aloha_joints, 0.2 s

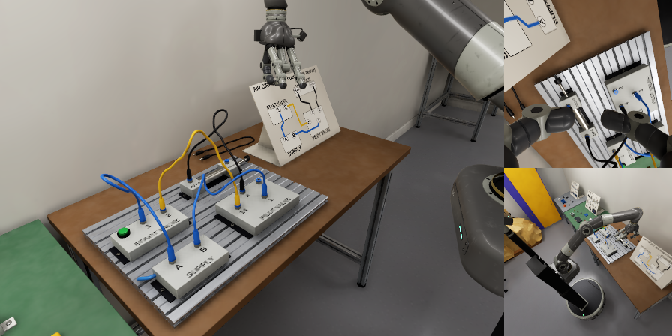R joints 22 50 -24 49 -13 113 149, 647 -335 307, -5 17 -98, -68 71 16, 26, tips 0 -26 158, 30 122 159, 0 23 160, -30 124 157. Torso joints 780. Base. Camera 321 616 590, 34 -80 -50, -92 -38 -1
[0.388, 0.880, -0.422, 0.850, -0.227, 1.970, 2.602, 0.17, 0.000, -0.026, 0.158, 0.030, 0.122, 0.159, 0.000, 0.023, 0.160, -0.030, 0.124, 0.157, 0.780, 0.000, 0.000, 0.000]

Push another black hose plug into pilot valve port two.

[0.388, 0.882, -0.422, 0.846, -0.229, 1.974, 2.602, 0.17, 0.000, -0.026, 0.158, 0.030, 0.125, 0.156, 0.000, 0.023, 0.160, -0.030, 0.125, 0.157, 0.780, 0.058, 0.000, -0.002]
